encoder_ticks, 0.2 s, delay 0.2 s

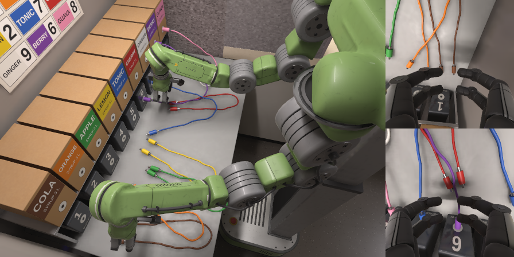R joints -12 4 50 59 117 137 42, 568 -144 939, 12 -17 -98, -6 98 -18, 25, tips 18 -20 130, 18 21 130, -18 20 130, -18 -21 131. L joints 31 -16 80 55 126 144 15, 467 415 1001, 15 3 -99, -20 98 0, 24, tips 18 20 131, 18 -20 131, -18 -20 131, -18 20 131. Torso joints 751. Base. Camera 221 503 1721, 19 -53 -83, -96 -27 -4
1914,2096,2612,2722,3375,3609,2524,25,18,-20,130,18,21,130,-18,20,130,-18,-21,131,2402,1870,2953,2677,3486,3687,2217,24,18,20,131,18,-20,131,-18,-20,131,-18,20,131,751,0,0,2048

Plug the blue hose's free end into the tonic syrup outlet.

1839,2035,2641,2746,3470,3609,2435,25,18,-21,131,18,21,130,-18,20,130,-18,-21,131,2402,1876,2935,2692,3483,3690,2215,24,18,21,131,18,-19,130,-18,-19,130,-18,20,130,754,0,0,2048
